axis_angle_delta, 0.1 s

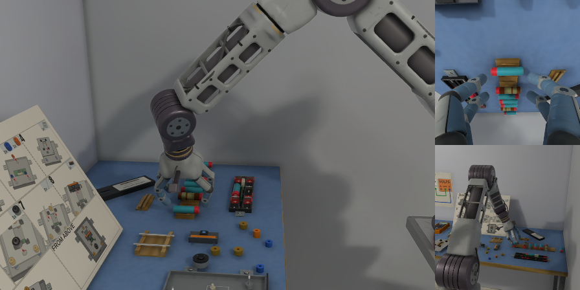R 908 -117 47, -1 -46 -89, 100 -2 0, 69, tips 19 -43 147, 18 43 147, -18 43 147, -18 -42 147. Base. Camera 745 833 492, 9 -94 -32, -100 -9 0

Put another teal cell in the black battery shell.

position: 0.1 0.0 -0.9; rotation: -0.68 -0.16 0.72 0.7; gripper: 7.0; thumb: 0.0 0.0 0.0; index: 0.0 0.1 0.0; middle: 0.0 0.0 0.0; ring: 0.0 0.0 0.0
base: 0.0 0.0 0.0
